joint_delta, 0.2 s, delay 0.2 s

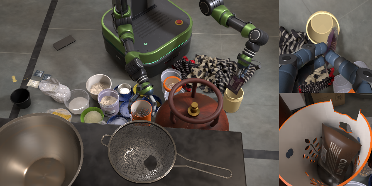R joints 28 -16 111 40 -30 75, 502 -460 270, 54 -66 -52, -82 -57 -13, 95, tips 0 -57 145, 12 54 146, -12 56 147. L joints -7 35 67 42 -90 108, 677 69 286, 1 -6 -100, 12 -99 6, 0, tips 0 8 146, 12 -6 148, -12 -7 148. Torso joints 16. Camera 1228 -1002 1708, -47 35 -81, 64 77 -4

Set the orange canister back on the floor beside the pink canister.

R650494516557456450485t500531500i500477500m500477500 L519502485504496478500t500493497i500506497m500508497
